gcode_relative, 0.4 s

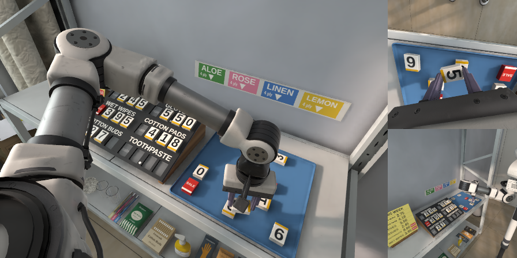R 600 -120 62, 2 0 -100, -32 95 -1, 45. Base. Camera 277 -149 567, 66 36 -66, 50 -87 2

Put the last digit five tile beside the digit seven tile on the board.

G91 G1 X-1.5 Y69.9 Z12.6 A-2.4 B-0.8 C36.8 S38.9
